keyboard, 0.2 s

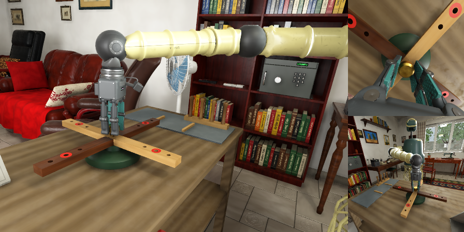R -167 243 631, 0 100 0, -13 0 -99, 34. Base. Camera 1124, 2 30 95, 100 -7 0

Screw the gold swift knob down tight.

> q1 x7
